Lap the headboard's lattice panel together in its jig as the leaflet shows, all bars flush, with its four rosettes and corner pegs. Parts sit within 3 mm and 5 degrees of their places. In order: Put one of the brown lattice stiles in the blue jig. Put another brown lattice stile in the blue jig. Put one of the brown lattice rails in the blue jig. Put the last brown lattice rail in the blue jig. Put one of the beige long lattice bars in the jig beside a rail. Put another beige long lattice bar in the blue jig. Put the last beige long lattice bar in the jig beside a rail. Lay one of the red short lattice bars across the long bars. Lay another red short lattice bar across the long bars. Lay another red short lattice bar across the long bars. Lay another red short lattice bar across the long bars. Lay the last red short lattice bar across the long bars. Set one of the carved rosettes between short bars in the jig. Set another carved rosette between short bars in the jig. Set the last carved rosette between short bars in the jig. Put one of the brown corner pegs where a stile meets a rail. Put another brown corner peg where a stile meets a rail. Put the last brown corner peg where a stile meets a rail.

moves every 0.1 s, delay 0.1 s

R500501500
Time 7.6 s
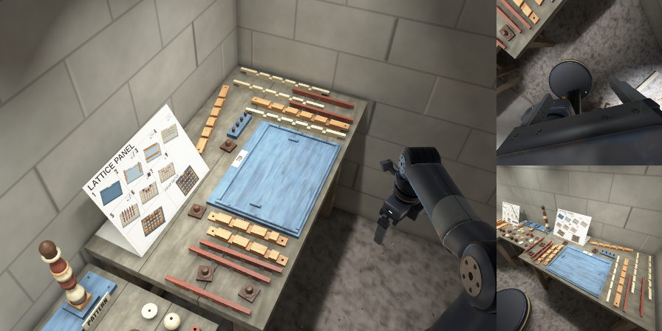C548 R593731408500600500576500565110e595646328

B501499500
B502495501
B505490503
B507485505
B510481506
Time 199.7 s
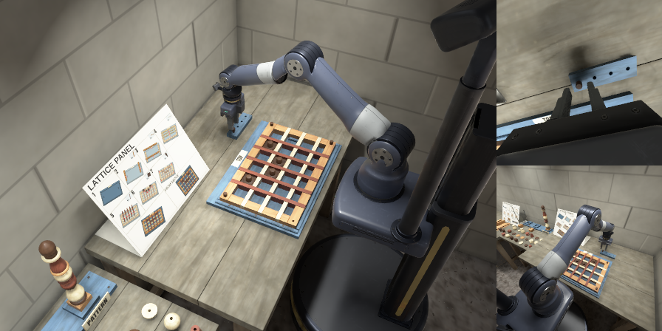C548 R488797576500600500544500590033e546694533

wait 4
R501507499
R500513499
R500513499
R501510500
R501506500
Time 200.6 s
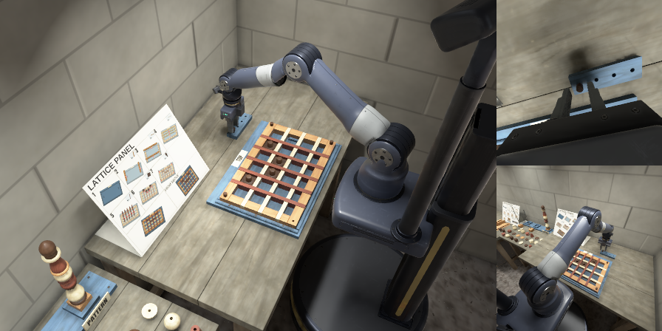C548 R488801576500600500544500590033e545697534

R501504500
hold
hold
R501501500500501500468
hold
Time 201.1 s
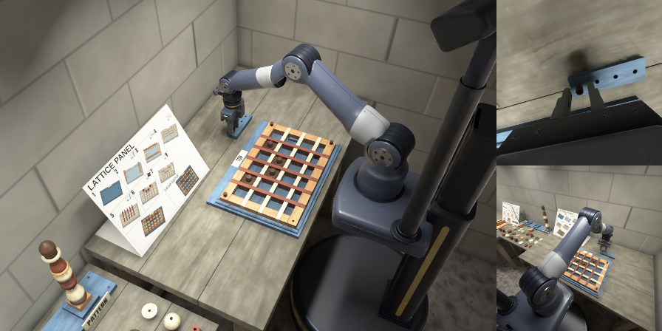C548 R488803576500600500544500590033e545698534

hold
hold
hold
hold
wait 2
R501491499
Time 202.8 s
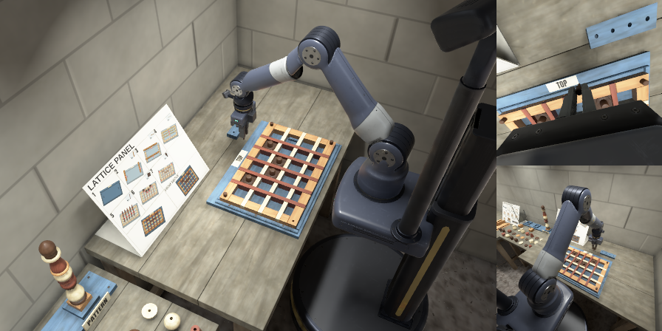C548 R500788550499600501545500589013e554674518

R523500452
R522501453499499500500
R522501453
R523500452
R523500452
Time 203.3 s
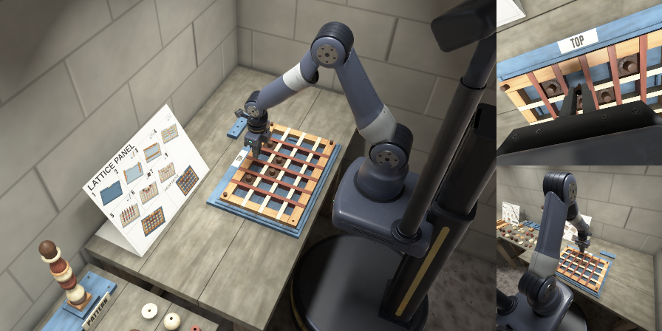C548 R512788524499600500544500590013e560664505

R522501452
R521501454
R522501453
R522500453
R522500453
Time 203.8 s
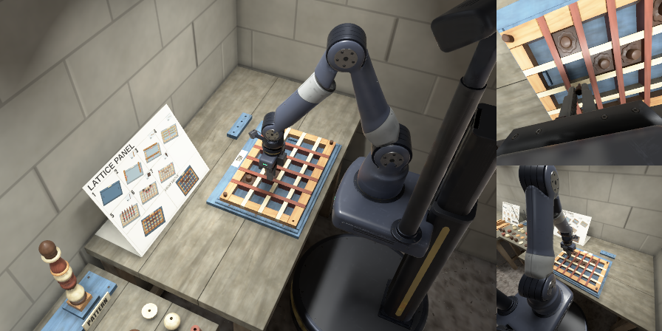C548 R524788497499600500544500590013e567657491

R522501453
R522501453
R521502456
R517505463
R513509470
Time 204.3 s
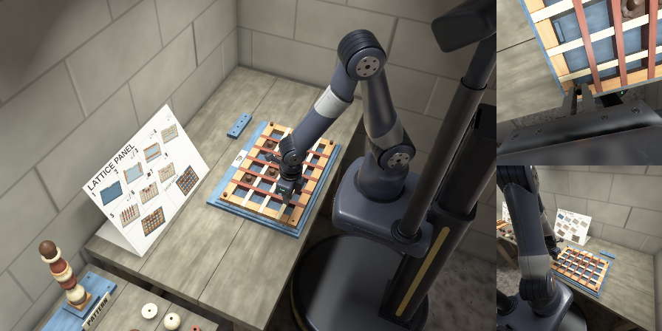C548 R536788472499600500544500590013e573654478

R507512482
R503512493
R502508499
R501503501
hold
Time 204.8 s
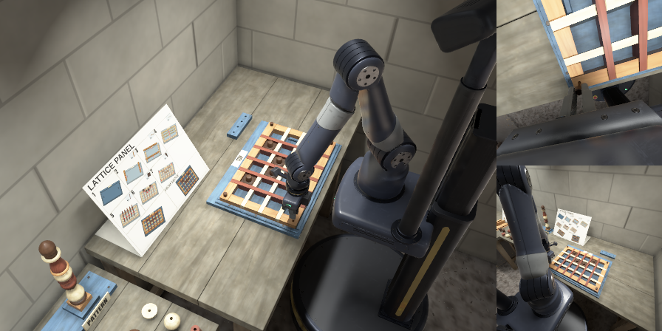C548 R540793463500600500544500590013e570657472

hold
hold
hold
R500501501
hold
R500502501
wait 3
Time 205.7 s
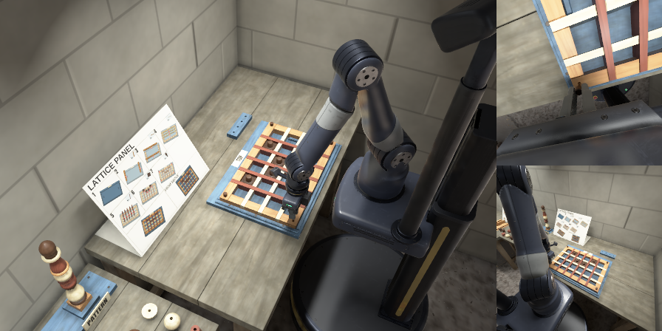C548 R540793463500600500544500590013e569657472

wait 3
R501502500
R502504500
R502505500
R501505500
R501506501
R501506501
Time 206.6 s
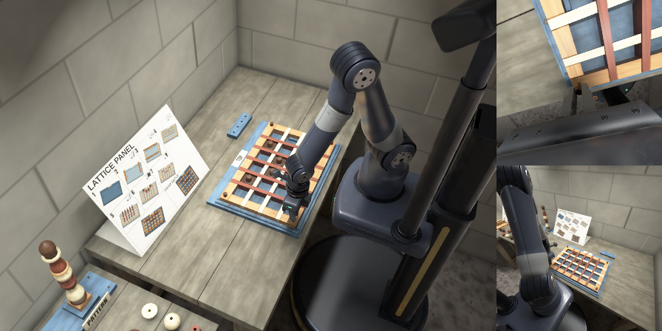C548 R540795463500600500544500590013e568658472

R500506501
R500507500
R501508500
R501508501
R501507501
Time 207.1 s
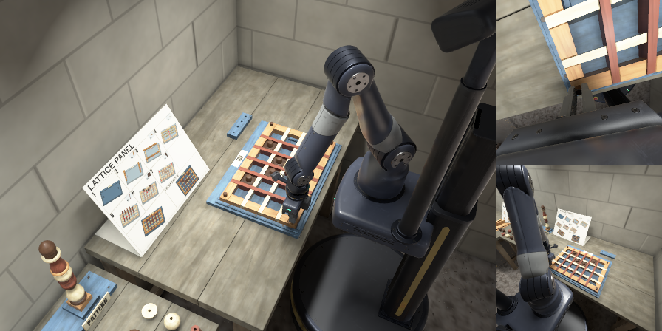C548 R540798463500600500544500590013e564660471

R500505501
hold
R501502500
hold
R501501501
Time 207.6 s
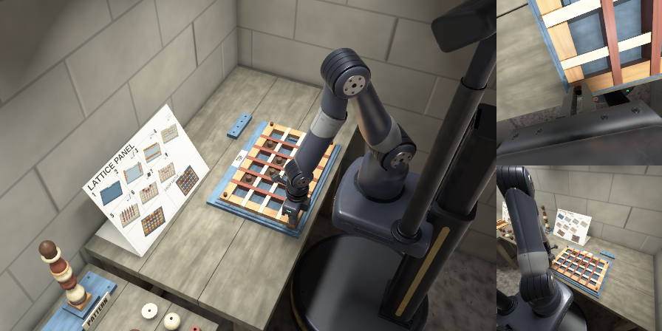C548 R540800463500600500545500590013e562661470

hold
R500501501500500500511
hold
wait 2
R501500500
R501496500
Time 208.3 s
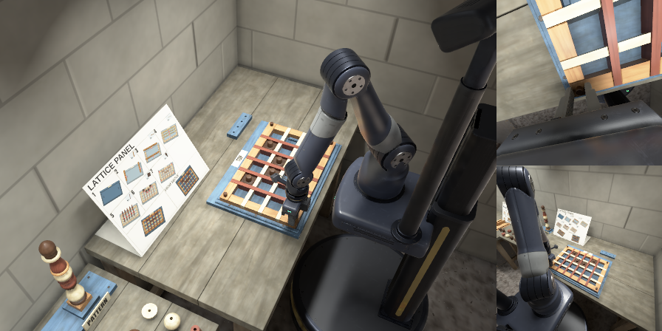C548 R540800463500600500544500590024e562661470

R501491501
R501483501
R501476501500500500540
R500470501500500500540
R500467501500500500540
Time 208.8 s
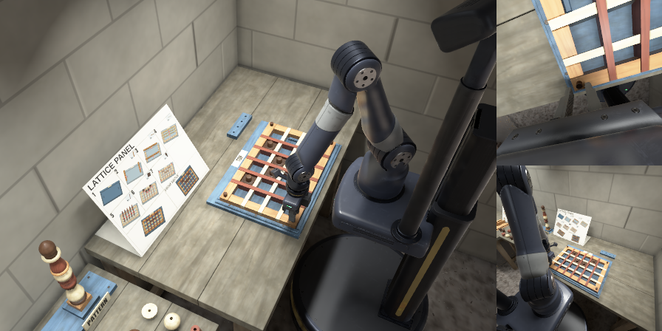C548 R540791463500600500544500590034e574654474

R501466501500500500540
R501467500500500500532
R500470500
R500473501
R500481501
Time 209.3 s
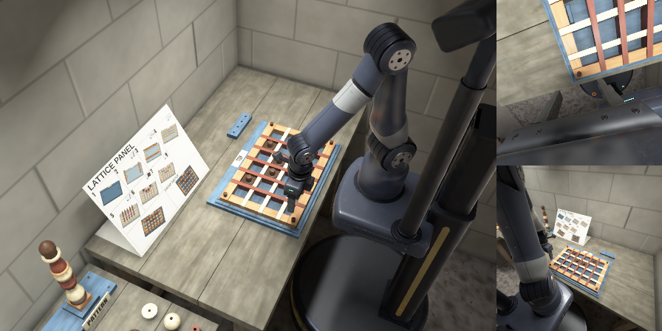C548 R540774463499600500544500590075e589649478

R500488501
hold
hold
R500501500
hold
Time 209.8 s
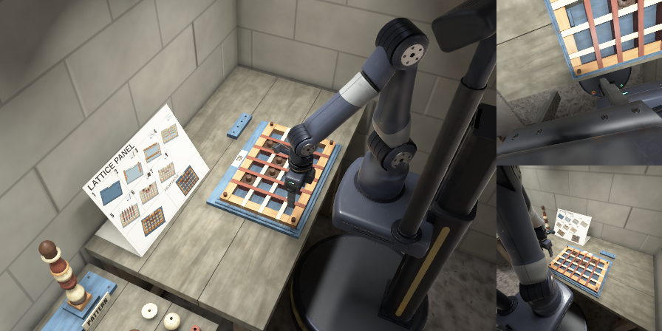C548 R540767463500600500544500590080e595647480

hold
hold
hold
hold
hold
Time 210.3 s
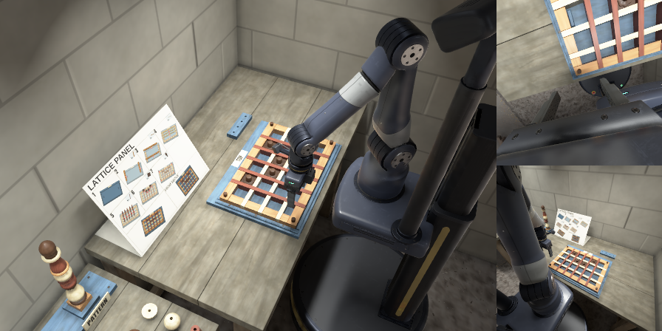C548 R540767463500600500544500590080e595647480

hold
hold
hold
hold
hold
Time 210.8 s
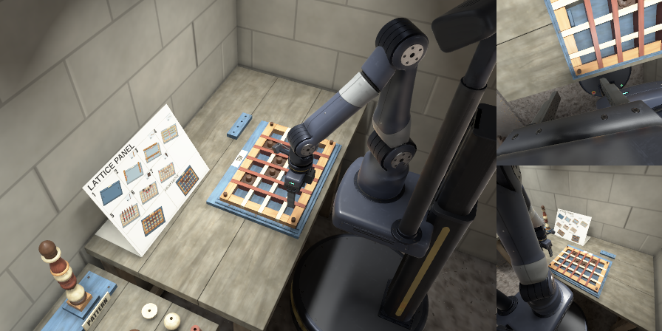C548 R540767463500600500544500590080e595647480

done
